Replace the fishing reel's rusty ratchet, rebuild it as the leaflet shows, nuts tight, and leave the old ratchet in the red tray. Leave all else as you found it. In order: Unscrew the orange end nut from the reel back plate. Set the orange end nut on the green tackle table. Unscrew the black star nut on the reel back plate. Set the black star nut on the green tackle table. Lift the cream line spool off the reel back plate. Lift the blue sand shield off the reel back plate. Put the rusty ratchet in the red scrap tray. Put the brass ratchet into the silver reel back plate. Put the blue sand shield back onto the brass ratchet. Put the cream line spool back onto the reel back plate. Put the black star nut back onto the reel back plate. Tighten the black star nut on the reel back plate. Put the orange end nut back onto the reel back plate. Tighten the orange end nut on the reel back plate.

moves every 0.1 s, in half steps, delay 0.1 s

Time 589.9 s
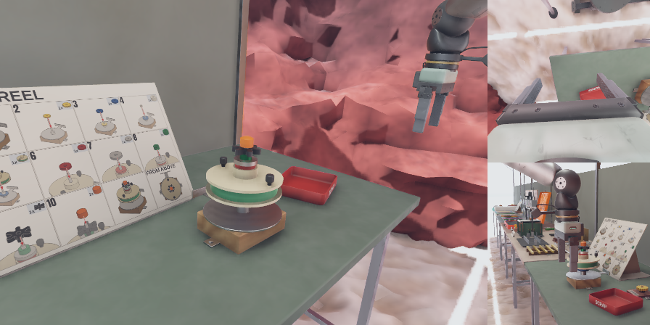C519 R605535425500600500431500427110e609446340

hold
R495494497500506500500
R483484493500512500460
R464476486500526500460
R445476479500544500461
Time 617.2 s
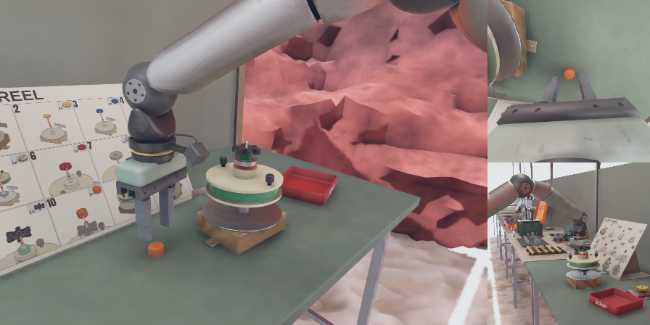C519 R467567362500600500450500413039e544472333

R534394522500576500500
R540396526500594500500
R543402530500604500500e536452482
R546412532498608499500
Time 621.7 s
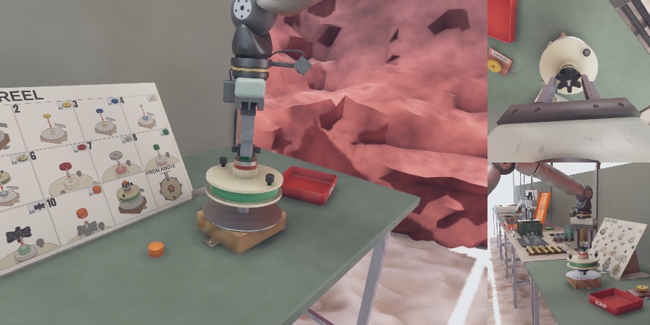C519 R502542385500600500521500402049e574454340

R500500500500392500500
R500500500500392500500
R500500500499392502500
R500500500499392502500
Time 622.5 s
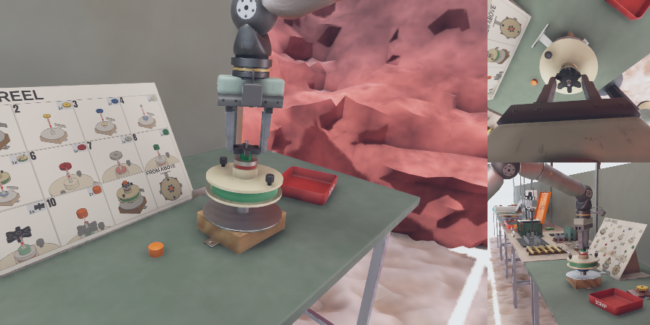C519 R502542386500600500595500531049e582459350

R500500500500392500500e519522532
R500500500500416500500
R500500500500460500500
hold
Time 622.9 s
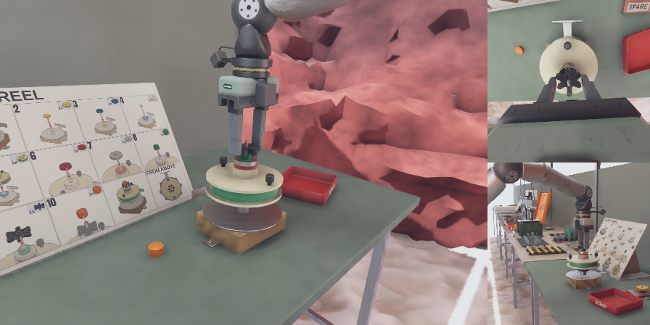C519 R502542385500600500562500579049e585462355

hold
R500500500498500499514
hold
hold
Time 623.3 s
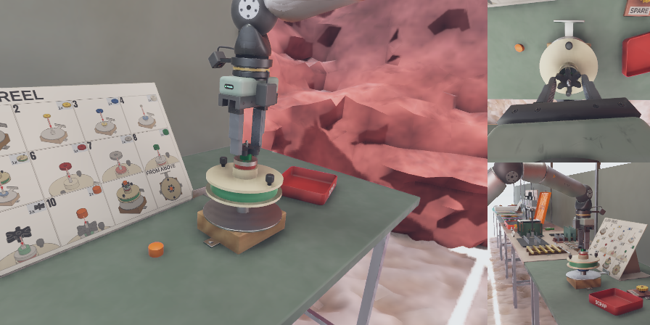C519 R502542386500600500561500579063e584462355

R501500498500502500500
R500500500500508500500
R500500500500546500500
R498500499500588500500
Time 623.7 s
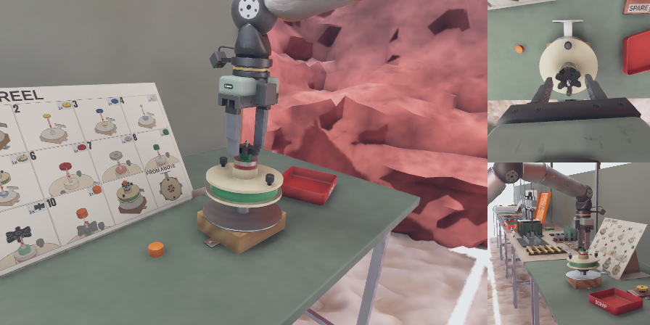C519 R502542386500600500573500569063e584461354

R498500499500606500500
R500500500500608500500
R502500501500608500500
R500498500500610500500
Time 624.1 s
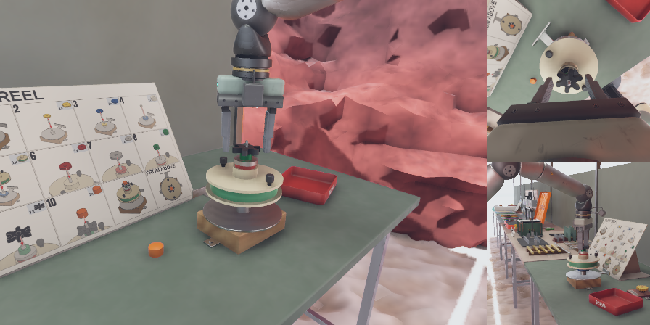C519 R502542385500600500600500493063e580457348

R500500500500610500500
R500500500500608500500
R500500500500608500500
R500500500500608500500
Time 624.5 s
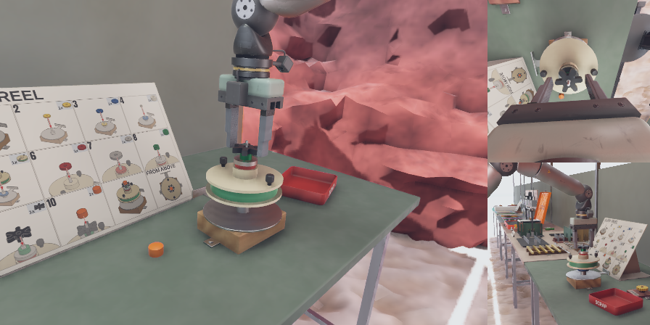C519 R502542386500600500561500421063e576455342

R500500500500608500500
R500500500500608500500
R500500500500608500500e486496485
R500500500498608499500
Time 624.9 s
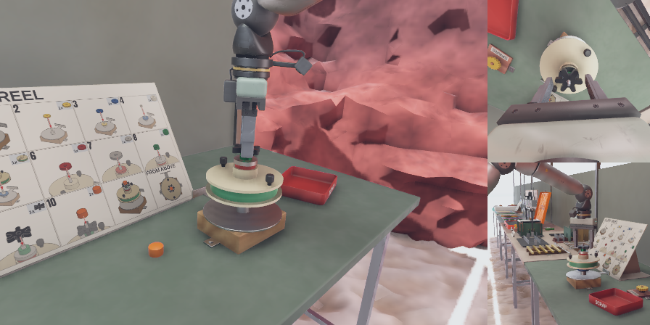C519 R502542385500600500483500402063e573453338

R500500500498608499500
R499500497500608500500
R500500500500608500500
R500500500500610500500
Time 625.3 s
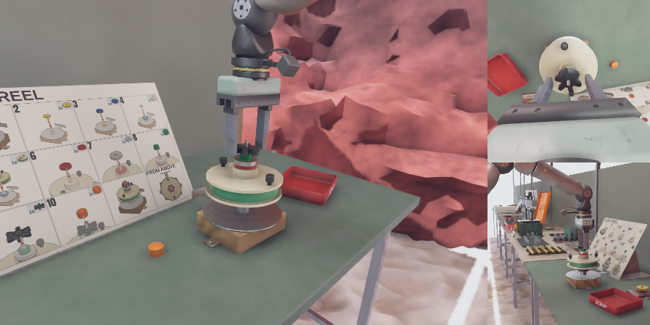C519 R502542385500600500415500447063e569452333

R500500500500610500500
R500498500500608500500
R500500500500608500500
R500500500500608500500
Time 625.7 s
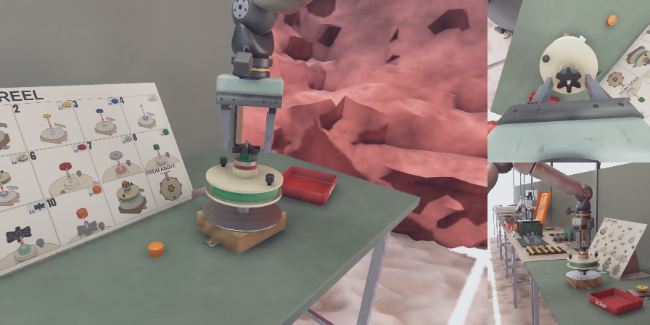C519 R502542385500600500404500528063e565452329

R500500500500608500500
R500502500500608500500
R500502500500608500500
R500500500500610500500e486502487
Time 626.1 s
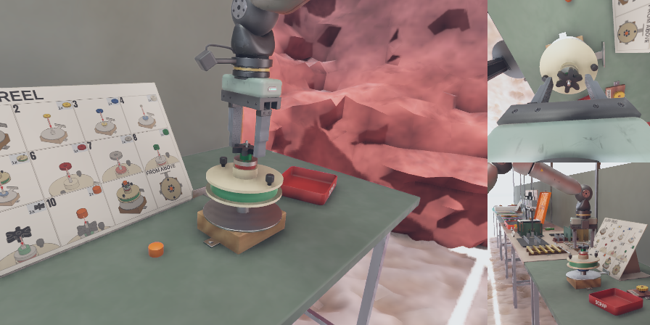C519 R502542385500600500456500590063e561452324

R500500500500608500500
R500500500500608500500
R500500500500608500500
R500498500500602500500
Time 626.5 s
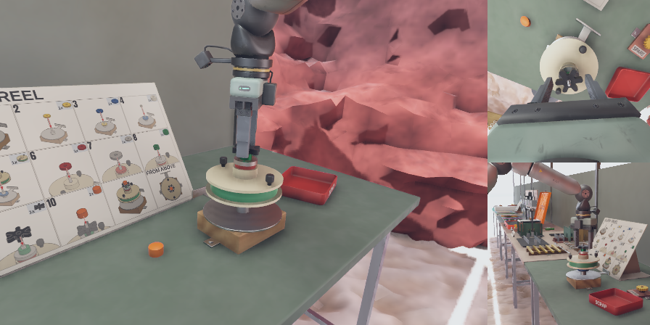C519 R502542385500600500538500593063e558453321

R500500500500562500500
R500500500500520500500
hold
hold
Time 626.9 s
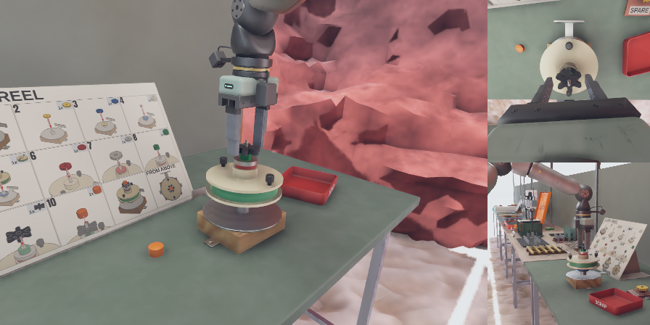C519 R502542385499600500562500579063e556453319

R500502500500500500460
R500500500500500500460
R500500500500500500460
R500500500500500500490
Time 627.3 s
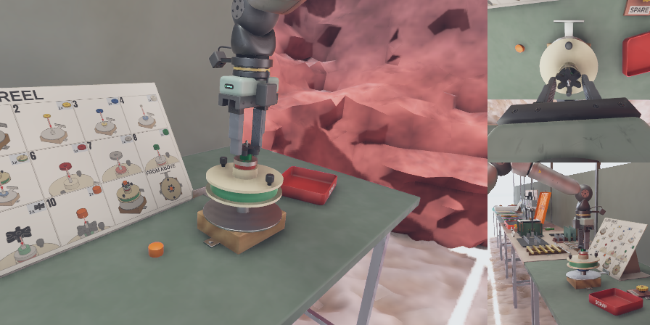C519 R502542385499600500562500579049e556453319

R500500500500492500490
R500500500500452500490
R500500500501412498500
R500500500501394498500
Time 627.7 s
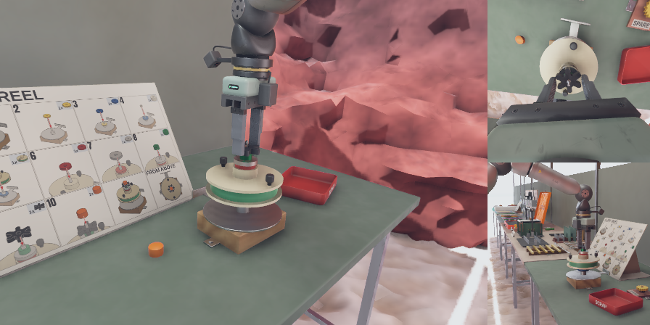C519 R502542385500600500531500595049e558453321

R500500500501392498500
R500500500501392498500
R500500500501392498500
R500500500500390500500
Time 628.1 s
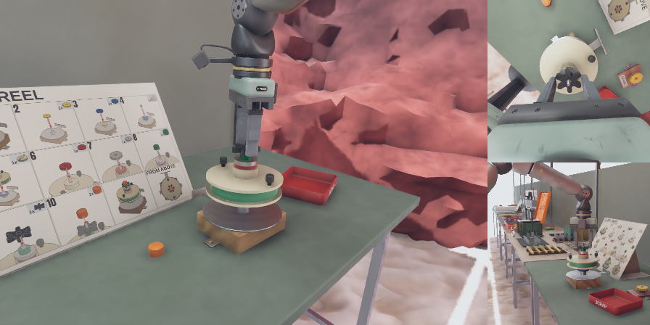C519 R502542385500600500450500587049e562452325

R500500500500390500500
R500500500500392500500
R500500500500392500500
R500500500500390500500
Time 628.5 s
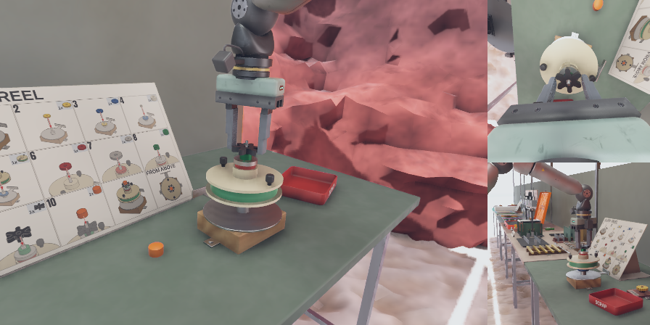C519 R502542385500600499402500521049e565452329

R500500500500390500500e522500522
R500500500500392500500
R500500500500392500500
R500500500500392500500
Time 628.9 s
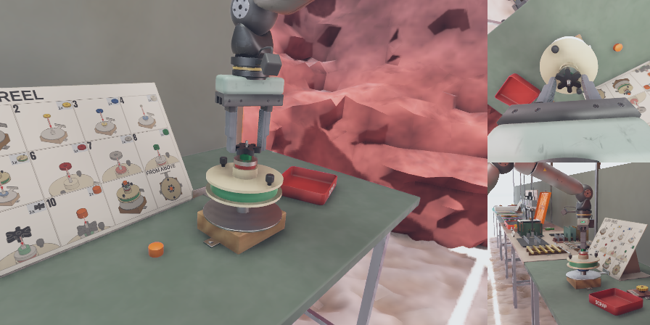C519 R502542385500600500419500441049e569452334

R500500500500392500500
R500500500500390500500
R500500500499390502500
R500498500499392502500
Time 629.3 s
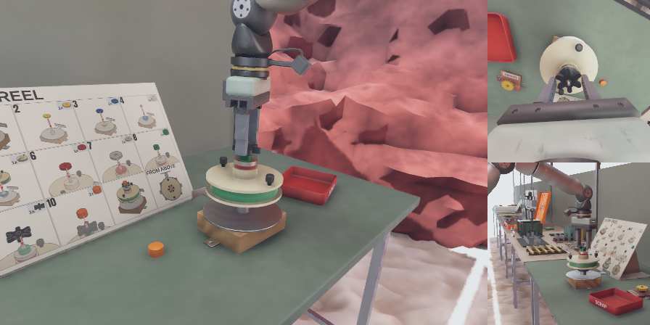C519 R502542385500600500490500401049e573453338

R500498500499392502500
R500498500499390502500
R500498500500390500500e521512528
R500498500500392500500
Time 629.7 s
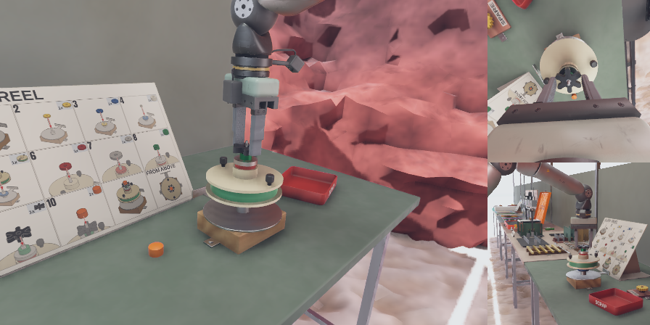C519 R502542385500600500567500426049e577455343

R500498500498392499500
R500498500498392499500
R500498500498392499500
R500498500498390499500
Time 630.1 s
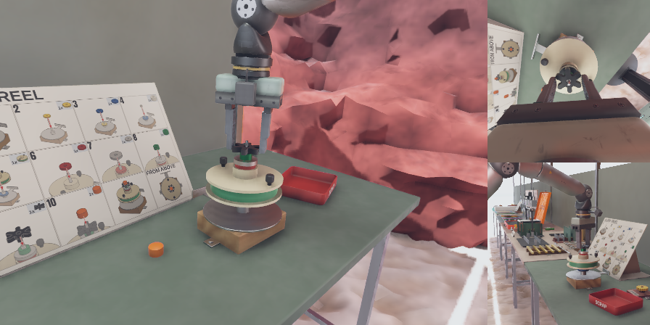C519 R502542385500600500600500499049e581458348

R500498500498390499500
R500498500498392499500
R500498500498398499500
R500498500500438500500
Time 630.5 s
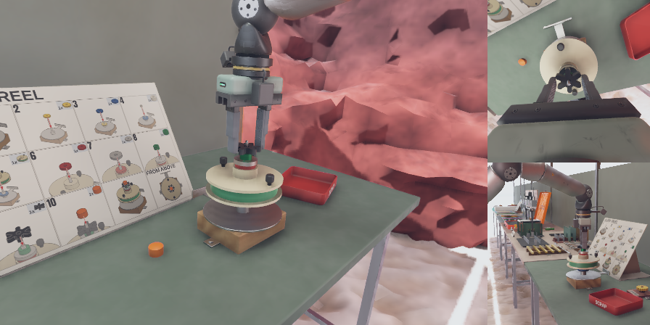C519 R502542385500600500569500573049e584461354

R500498500500480500500
hold
hold
R500498500500500500514
hold
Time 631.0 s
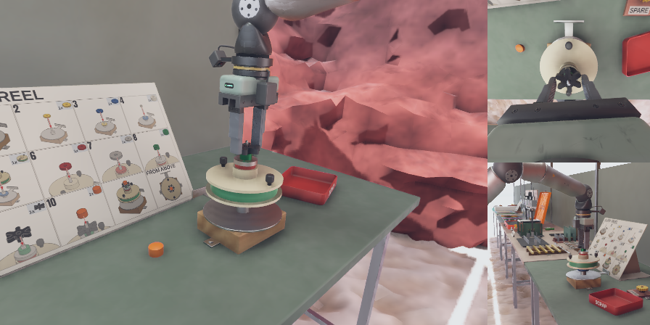C519 R502542385500600500562500579049e584462354

hold
hold
R500502500498524499500
R500502500498570499500
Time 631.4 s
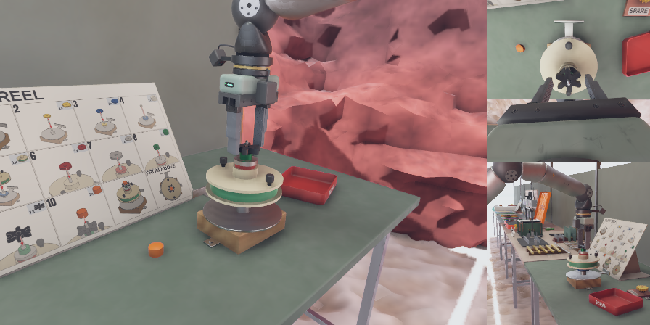C519 R502541386500600500564500577063e584461354

R500500500501600498500e486486480
R499498497501608498500
R500500500500608500500
R500500500500608500500
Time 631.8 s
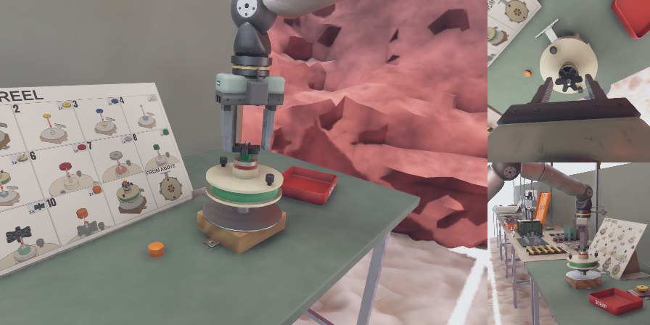C519 R502542385500600500599500513063e581458349

R500500500500608500500
R500500500500608500500
R500500500500608500500
R500500500501608498500
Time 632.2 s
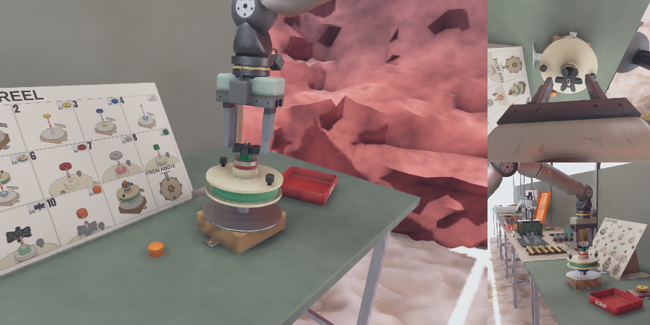C519 R502542385500600500576500436063e577455343

R500500500501608498500
R500500500500610500500
R500500500500610500500
R500500500500608500500
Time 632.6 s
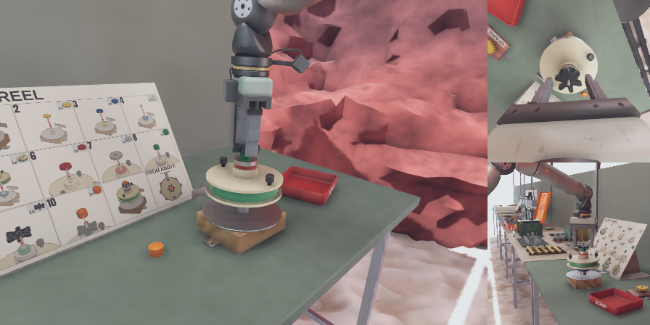C519 R502542386500600500503500400063e573453338

R500500500500608500500
R500500500500608500500e488496484
R500500500500608500500
R500500500500608500500
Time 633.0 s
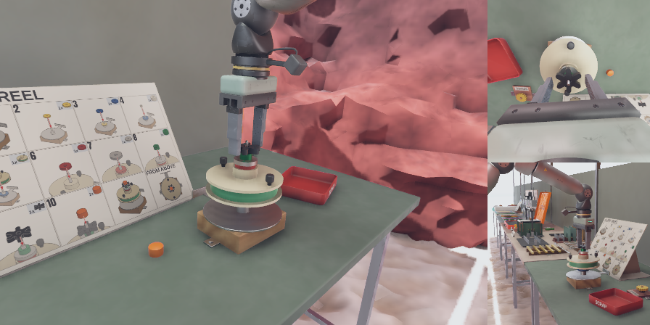C519 R502542385500600500428500431063e570452334

R500500500500608500500
R500500500500608500500
R500500500500608500500
R500500500500608500500
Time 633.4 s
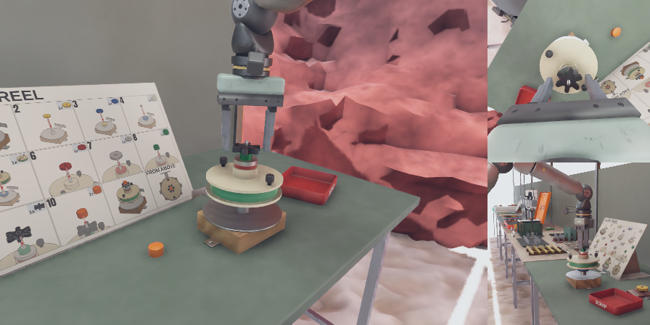C519 R502542386500600500400500507063e566452329

R500500500500610500500
R500500500500610500500
R500500500500608500500
R500500500500608500500
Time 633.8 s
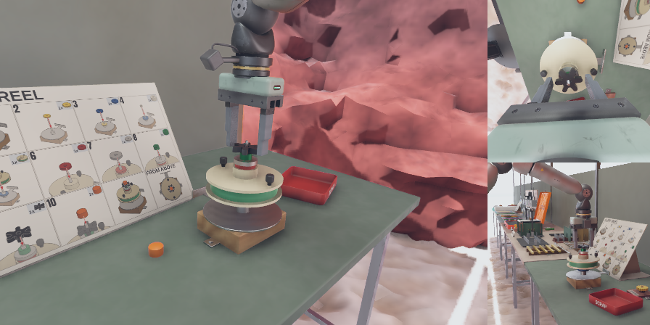C519 R502542385500600500439500579063e562452325

R500500500500608500500
R500500500500608500500e486502487
R500500500500608500500
R500500500500608500500
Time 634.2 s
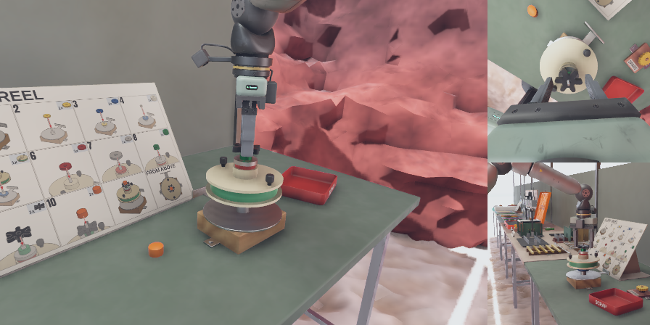C519 R502542386500600500518500598063e558452322

R499502497500584500500
R501502498500540500500
R502500501
hold
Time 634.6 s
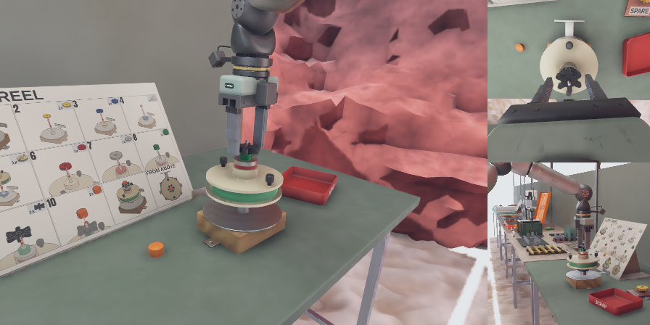C519 R502542385500600500562500578063e556453320

hold
R500500500500500500460
R500500500500500500460
R500500500500498500460
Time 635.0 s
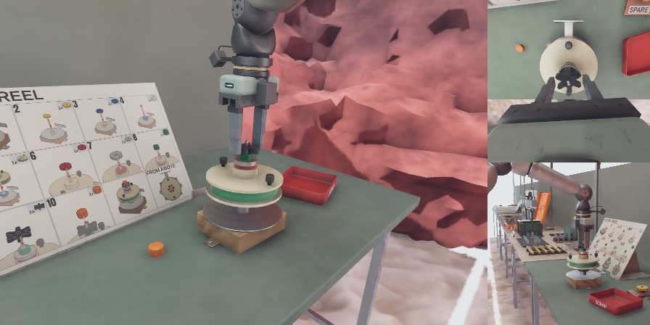C519 R502542385500600500562500578050e556453320

R500500500500498500490
R500500500500476500490
R500498500500432500490
R500498500500400500500
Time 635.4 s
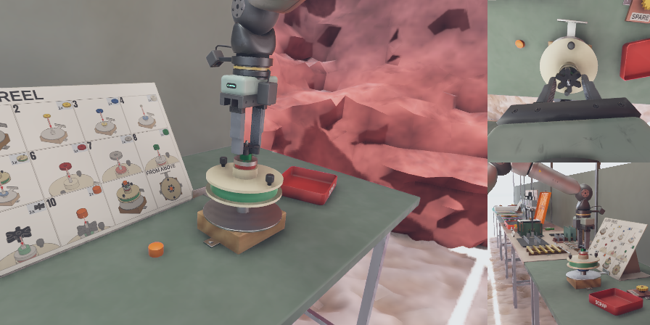C519 R502542385500600500541500591049e558453321

R500498500500392500500
R500496500500392500500
R500496500500390500500
R500496500500390500500
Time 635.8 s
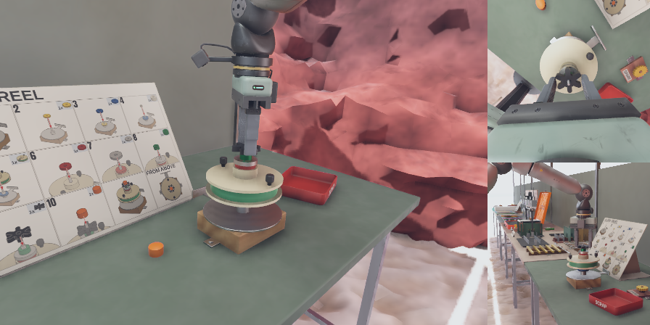C519 R502542386500600500459500591049e561452325

R500496500500392500500
R500496500500392500500
R500496500500392500500
R500496500500392500500
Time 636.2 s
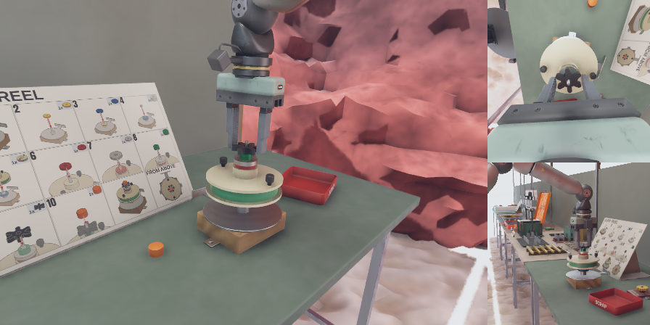C519 R502542386500600500405500531049e565452329

R500496500500392500500
R500496500500390500500e522502522
R500496500500390500500
R500496500500392500500
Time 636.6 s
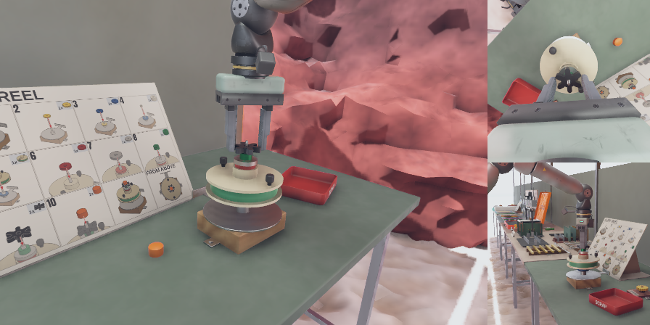C519 R502541386500600500413500450049e569452333

R500496500500392500500
R500496500500390500500
R498496499500390500500
R498496499500392500500
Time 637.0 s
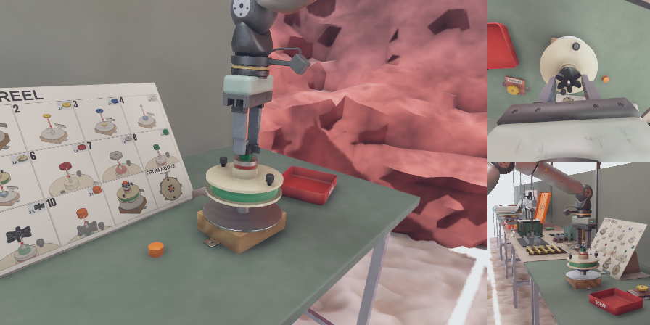C519 R502541386500600500479500402049e572453337

R500496500499392502500
R500496500499390502500
R500496500500390500500
R500496500500392500500
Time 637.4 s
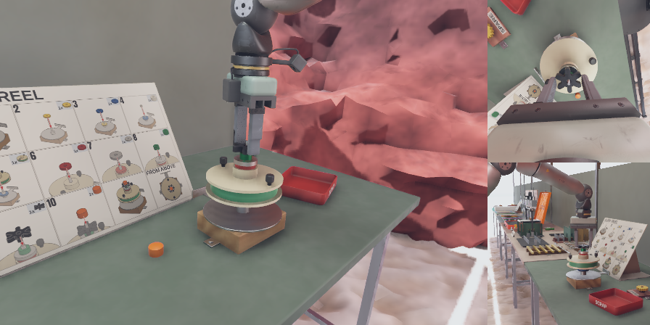C519 R502541385500600500559500419049e576454342

R500496500500392500500e521512528
R500496500500392500500
R500496500498392499500
R500496500500390500500
